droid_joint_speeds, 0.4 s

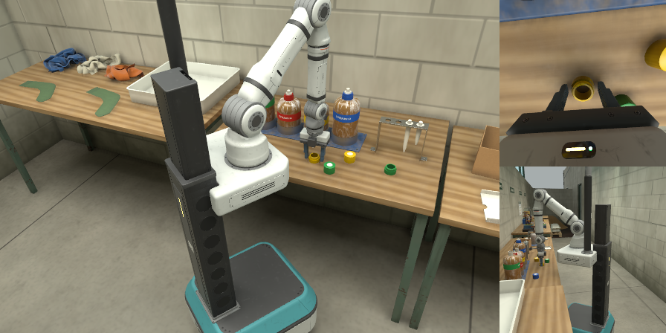R joints -11 46 136 0 -2 -23, 398 65 18, 1 0 -100, 56 -83 0, 57. Torso joints 530. Base. Camera -424 -978 966, 36 72 -60, 87 -49 -8

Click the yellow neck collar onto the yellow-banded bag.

[0.00, 0.01, 0.00, 0.00, 0.00, 0.00, 0.84, 0.000, 0.000, 0.000, 0.000]
